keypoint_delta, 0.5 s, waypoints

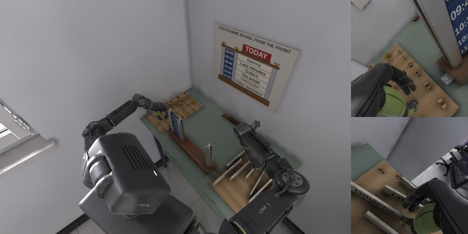R 292 876 445, -2 100 3, 68 4 -73, 13, tips 15 32 124, 23 61 126, 6 61 125, -10 40 66, -21 39 60. L -186 872 802, 0 100 0, -91 0 -42, 16, tips 15 -31 124, 23 -62 126, 6 -62 126, -10 -40 66, -21 -39 59. Base. Camera 939, -9 73 67, 99 12 0

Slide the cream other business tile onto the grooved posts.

R498532498497500503503500497t500500500i500500500m500500500l500500500 L500501499497499499505499503t501500500i500500500m500499500r500500500l500500499 B499499500
